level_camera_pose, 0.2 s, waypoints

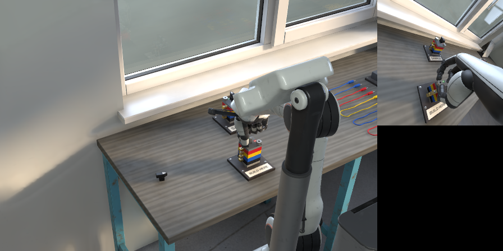R 194 1032 1331, 2 100 4, 23 -5 97, 0, tips 15 52 154, 35 79 156, 9 64 98, -14 59 88, -30 58 79. Base. Camera 1128, 0 59 81, 100 0 0
R549758583502600504523495597000t500500500i500500500m500500500r500500500l500500500 B500500500

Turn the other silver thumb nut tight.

Rt510507496i495492495
